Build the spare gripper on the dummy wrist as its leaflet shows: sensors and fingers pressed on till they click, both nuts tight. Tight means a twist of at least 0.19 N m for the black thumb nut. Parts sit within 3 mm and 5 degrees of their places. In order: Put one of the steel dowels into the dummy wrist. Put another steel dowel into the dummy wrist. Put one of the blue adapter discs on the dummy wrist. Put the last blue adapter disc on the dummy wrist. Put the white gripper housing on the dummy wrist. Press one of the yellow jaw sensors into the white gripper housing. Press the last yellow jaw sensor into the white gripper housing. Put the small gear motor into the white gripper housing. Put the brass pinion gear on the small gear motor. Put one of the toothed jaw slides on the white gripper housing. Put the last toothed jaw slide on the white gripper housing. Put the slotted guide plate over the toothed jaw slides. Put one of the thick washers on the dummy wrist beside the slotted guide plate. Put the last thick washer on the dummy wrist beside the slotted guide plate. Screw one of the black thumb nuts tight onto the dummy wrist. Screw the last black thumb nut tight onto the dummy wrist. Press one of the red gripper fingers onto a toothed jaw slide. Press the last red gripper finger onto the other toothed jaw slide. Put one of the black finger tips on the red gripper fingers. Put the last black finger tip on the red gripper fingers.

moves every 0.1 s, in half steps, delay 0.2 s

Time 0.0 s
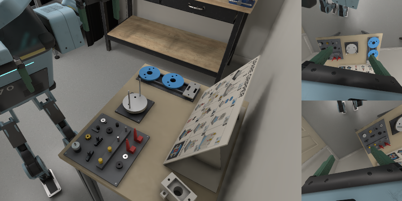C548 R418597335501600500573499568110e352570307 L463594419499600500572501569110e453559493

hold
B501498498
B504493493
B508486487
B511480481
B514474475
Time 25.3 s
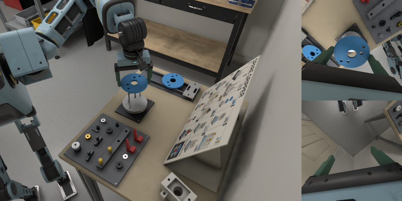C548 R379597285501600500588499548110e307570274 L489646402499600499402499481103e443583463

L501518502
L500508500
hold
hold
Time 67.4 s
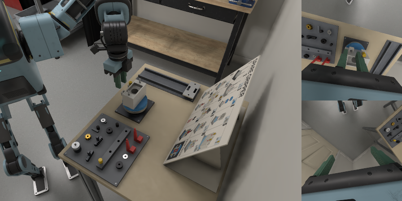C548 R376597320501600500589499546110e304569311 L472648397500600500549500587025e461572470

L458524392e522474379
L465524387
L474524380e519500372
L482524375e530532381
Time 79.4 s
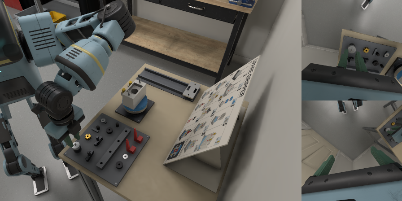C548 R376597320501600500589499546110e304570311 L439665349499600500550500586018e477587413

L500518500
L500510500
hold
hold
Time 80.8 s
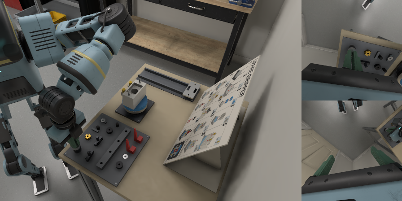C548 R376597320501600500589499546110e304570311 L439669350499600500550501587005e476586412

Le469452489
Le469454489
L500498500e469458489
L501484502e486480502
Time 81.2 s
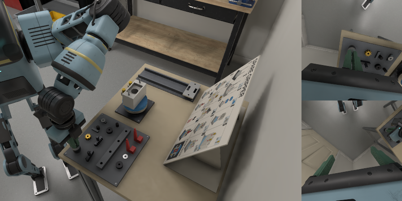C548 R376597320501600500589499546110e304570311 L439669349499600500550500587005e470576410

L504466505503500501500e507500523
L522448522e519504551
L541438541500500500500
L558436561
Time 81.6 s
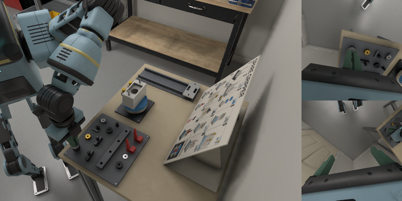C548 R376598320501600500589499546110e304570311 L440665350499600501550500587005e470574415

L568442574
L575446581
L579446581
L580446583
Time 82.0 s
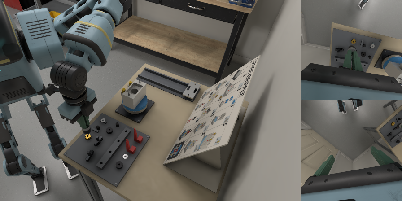C548 R376597320501600500589499546110e304570311 L452651364499600500550501587005e475578439

L578448584
L579450581
L580452583
L583468587
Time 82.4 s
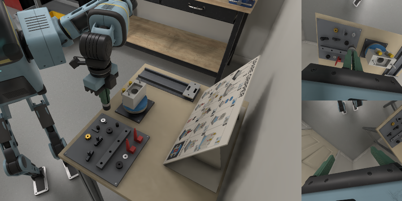C548 R376597320501600500589499546110e304570311 L469640381498600499550502586005e478592460

L580488583
L551504553
Re498500501 L521510518503500497500e499518509
L506510504e494486513
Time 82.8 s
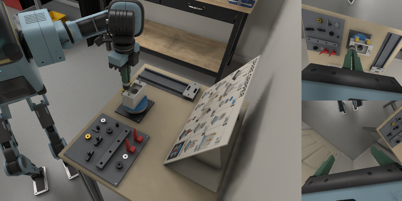C548 R376597320501600500589499546110e304570311 L485634397498600498551502586005e480614467

L504510505e491484518
L506514504e490484520
L506514504e489480518
L504512505e489476516
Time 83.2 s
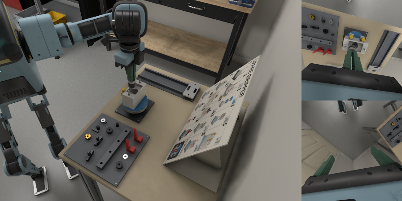C548 R376597320501600500589499546110e304570311 L487637399500600500551500586005e478611470

L503510503e490478514
L503510503
L506512504
L506514504
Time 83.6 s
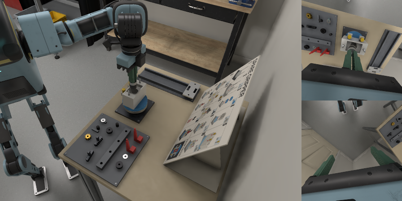C548 R376597320501600500589499546110e304569311 L488640400500600500551500586005e476606473

L503516503
L500518500
L500514500
hold
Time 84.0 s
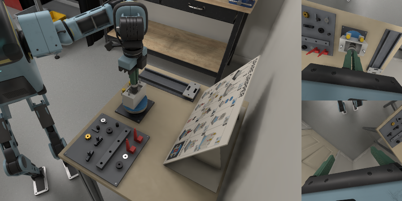C548 R376597320501600500589499546110e304570311 L489643401500600500550500586005e475604475

hold
hold
L499500504498500501500
L500500506
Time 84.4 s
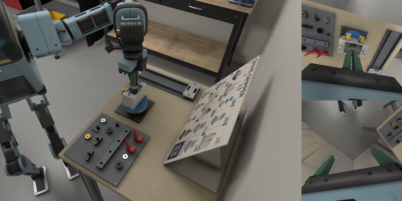C548 R376597320501600500589499546110e304570311 L489644401500600500550500586005e474604475

L499500504
L501504502500498500500
L500508500
L500510500
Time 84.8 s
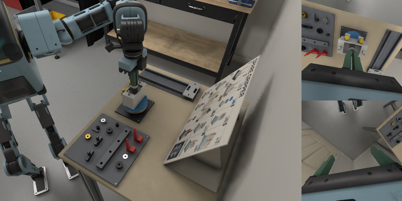C548 R376597320501600500589499546110e304570311 L489645402499600499550501587005e473602476

L500510500
L500508500
hold
hold
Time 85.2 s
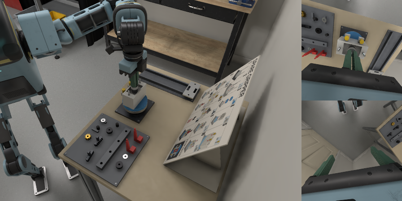C548 R376597320501600500589499546110e304570311 L489647402499600499550501587005e473602477

hold
L500508500
L500516500
L500520500
L500520500500502500500
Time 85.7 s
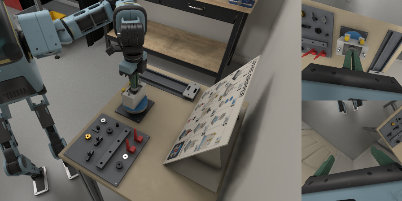C548 R376597320501600500589499546110e304570311 L489649402499600499550501587005e473602477

L500516500
L500510500
L500504500
L500502500
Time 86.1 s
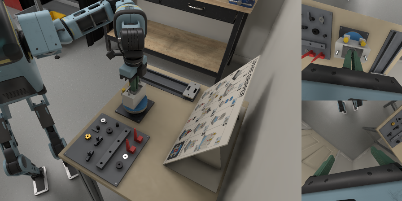C548 R376597320501600500589499546110e304570311 L489652401499600499550501586005e472602477

hold
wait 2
L500506500
L500510500
L500510500
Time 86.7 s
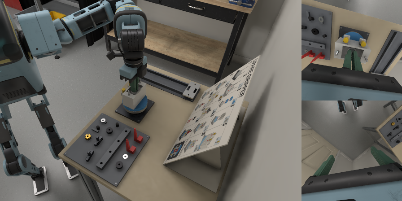C548 R376597320501600500589499546110e304569311 L489653401499600499550501586005e472602477

L500508500
L500504500500498500500
hold
hold
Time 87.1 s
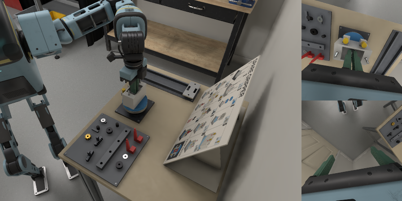C548 R376597320501600500589499546110e304569311 L489655401499600499550501587005e472601477

L500502500500500500511
hold
hold
hold
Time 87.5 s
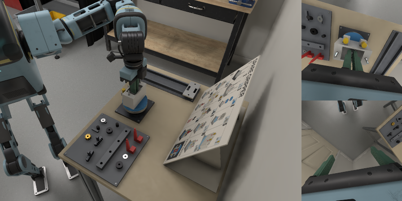C548 R376597320501600500589499546110e304570311 L489655401499600499550501587016e472602477

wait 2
Le496488501
Le491468499
Le486452496
Le483444493
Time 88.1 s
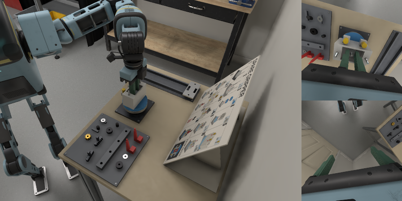C548 R376597320501600500589499546110e304570311 L489655402500600499549501587016e472598477

Le482440489
L500502500500502500500e480438485
Le479438482
L499502498e476438478
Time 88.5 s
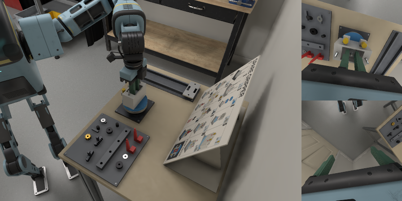C548 R376597320501600500589499546110e304569311 L489655402500600499549501587016e468586475

Le478446478
hold
hold
hold
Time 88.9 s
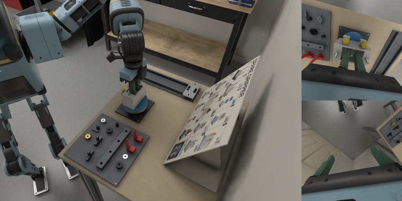C548 R376597320501600500589499546110e304570311 L489655402500600499550501587016e464576471

L500486500500500500516
L500468500e488486502
L492444494
L479434482500502500500
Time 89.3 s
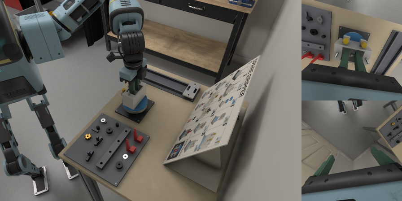C548 R376597320501600500589499546110e304570311 L489653402500600499550501587031e463574471

L457450459500508500500
L436480439501514502500e505478458
L426508427501516502500e510476442
L423528426500514500500
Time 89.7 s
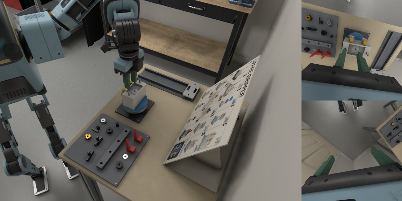C548 R376597320501600500589499546110e304570311 L482642395500600499553501585032e461569466

L424538428500514500500
L425542430498514501500
L426546429498514501500e520500413
L429550431498514501500e526514412
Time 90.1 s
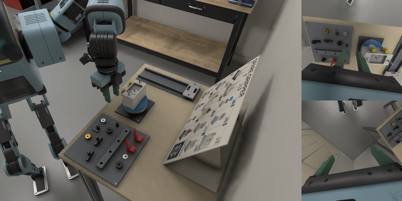C548 R376597320501600500589499546110e304570311 L466648380500600501562500578032e464565450

L435558435498514501500e532532412
L442568443498512501500e535546415
L460570461e533548433
L478566478498504501500
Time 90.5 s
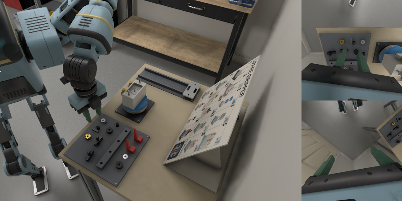C548 R376597320501600500589499546110e304570311 L451659366500600501570499571032e470570430

L492548490
L499530498e511522490
L500514500
hold
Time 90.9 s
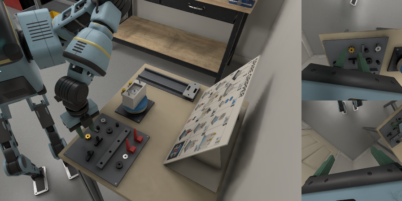C548 R376597320501600500589499546110e304570311 L447671362500600501572500569032e473576422

hold
hold
L500512500
L500524500
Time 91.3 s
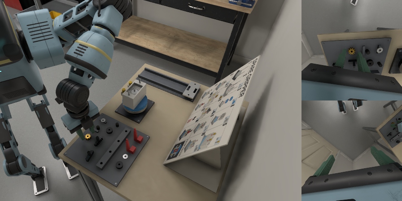C548 R376597320501600500589499546110e304570311 L446672362500600500572500569032e473577422

L498526501
L500518500
L500510500
hold
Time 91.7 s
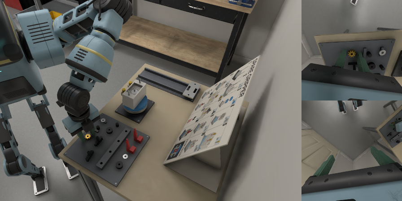C548 R376597320501600500589499546110e304570311 L446677362500600500572500569032e474578420

hold
hold
L500500500500502500479
hold
hold
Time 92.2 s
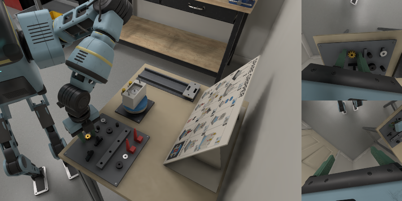C548 R376597320501600500589499546110e304570311 L446677362499600500572500569028e474578420

hold
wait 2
L500482500501498502500
L503462501
L512438511500498500500
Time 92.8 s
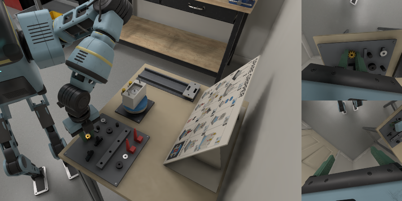C548 R376597320501600500589499546110e304570311 L446677362499600501573500569021e474578420

L525420524500496500500
L543414543500492500500
L562420560500488500500
L576432572502484499500
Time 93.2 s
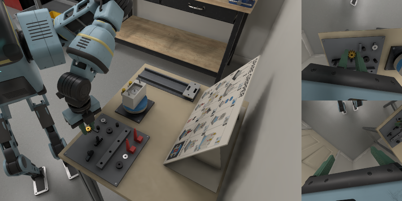C548 R376597320501600500589499546110e304570311 L450663365499600500571501571021e474576435

L582442578502484499500
L585452580502484499500
L582458578502484499500
L565472563504488499500
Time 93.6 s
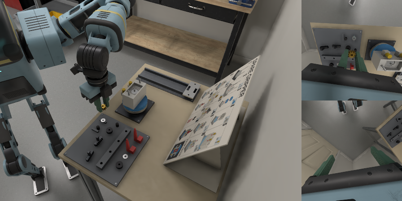C548 R376597320501600500589499546110e304570311 L466648380498600499563502578021e476589460

L545484542504492499500e504550530
L536490532503492497500e506550517
L533492531502492499500e508562512
L531494530502494499500e503542510
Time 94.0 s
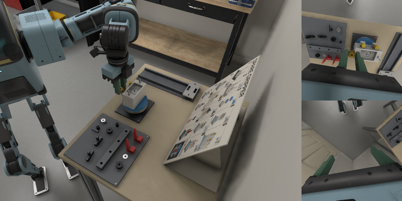C548 R376597320501600500589499546110e304570311 L478643392499600499557501582021e478603468

L530498528502494499500e490502522
L531520530502494499500e474462538
L531540530500494500500
L521540520
